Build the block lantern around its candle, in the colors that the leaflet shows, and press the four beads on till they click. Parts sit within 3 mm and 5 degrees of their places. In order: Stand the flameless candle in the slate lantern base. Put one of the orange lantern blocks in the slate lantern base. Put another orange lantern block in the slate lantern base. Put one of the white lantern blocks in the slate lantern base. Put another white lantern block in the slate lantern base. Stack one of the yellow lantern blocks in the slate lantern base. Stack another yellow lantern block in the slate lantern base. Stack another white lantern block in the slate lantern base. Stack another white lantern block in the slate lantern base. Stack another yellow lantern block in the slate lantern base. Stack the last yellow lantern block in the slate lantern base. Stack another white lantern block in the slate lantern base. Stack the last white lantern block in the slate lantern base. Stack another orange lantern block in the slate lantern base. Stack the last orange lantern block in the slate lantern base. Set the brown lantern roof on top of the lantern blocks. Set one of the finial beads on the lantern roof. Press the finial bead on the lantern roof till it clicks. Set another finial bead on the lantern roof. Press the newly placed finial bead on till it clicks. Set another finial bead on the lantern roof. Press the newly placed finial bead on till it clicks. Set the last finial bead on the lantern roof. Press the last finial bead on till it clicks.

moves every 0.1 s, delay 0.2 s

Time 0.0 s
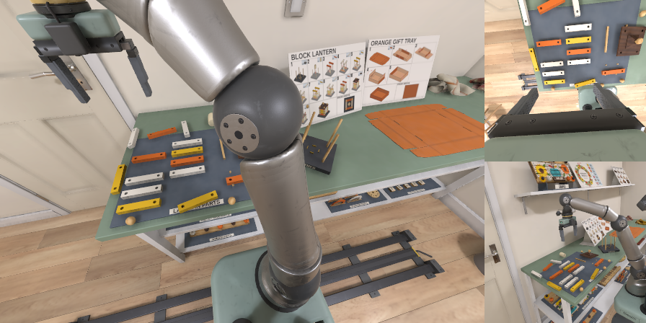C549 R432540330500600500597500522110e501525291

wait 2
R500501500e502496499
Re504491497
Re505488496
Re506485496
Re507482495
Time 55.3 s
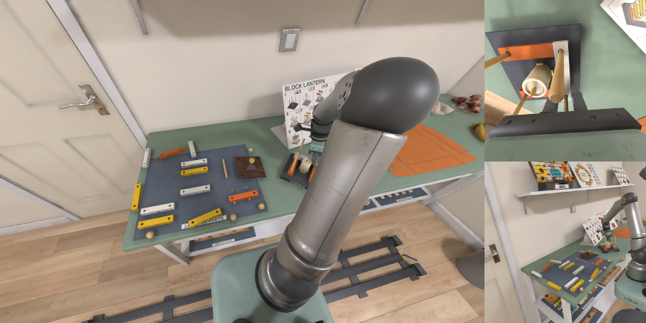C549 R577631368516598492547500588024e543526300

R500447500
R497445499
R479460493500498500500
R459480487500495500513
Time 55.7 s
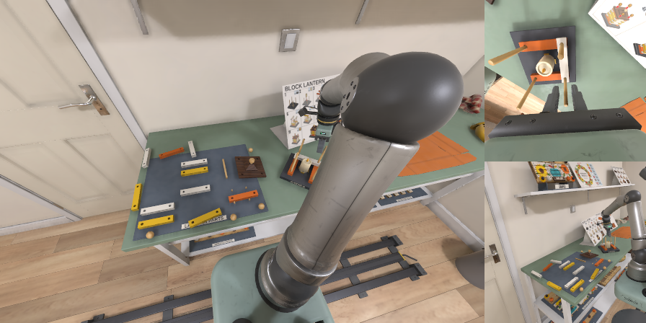C549 R576609368516598492547500588024e539522292

R448495482500493500500
R445504481500492501500
R443507481499492501500
R442507481499492501500
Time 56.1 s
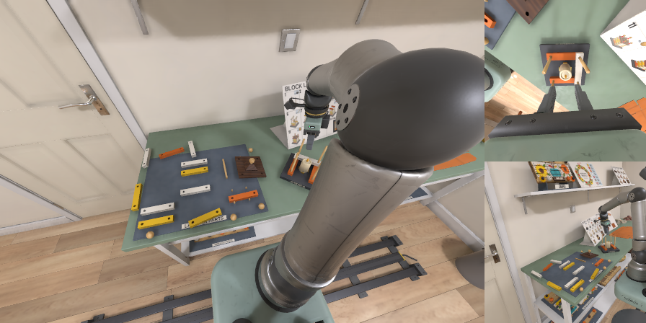C549 R555605361516598494538499593037e531519279

R443507481500492501500
R443507481500493500500
R443507482500493500500
R443507482500492501500
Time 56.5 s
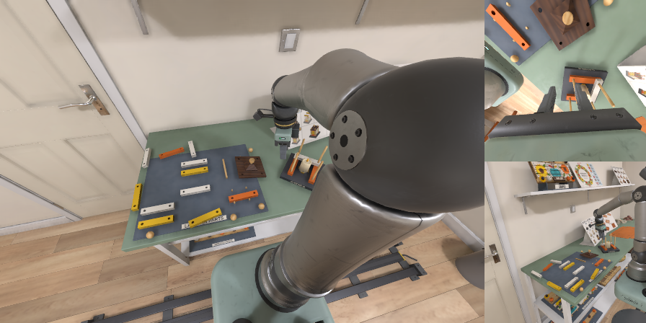C549 R529608352517598496527500596037e526518270

R443507481500492501500
R443507481500492501500
R443507481499492501500
R443507481499492500500
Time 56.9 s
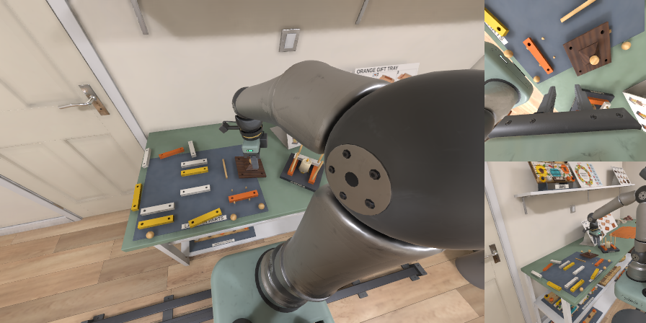C549 R504611344517599498514499599037e523518267

R443507482500493500500
R443507481500493501500
R443507482500492501500
R442507482500492500500
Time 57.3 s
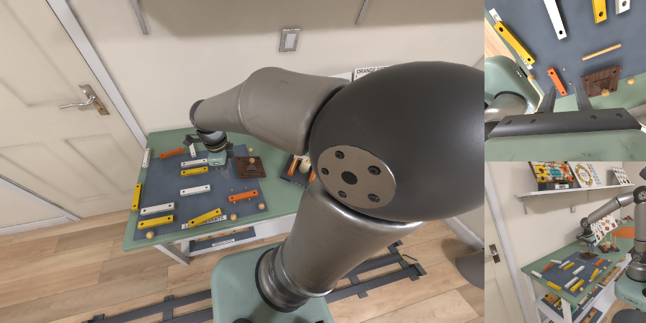C549 R478614335517598500503500600037e521518273

R442507482500492500500e487507536
R443507481500492501500
R444507482500493501500
R443508481500492500500
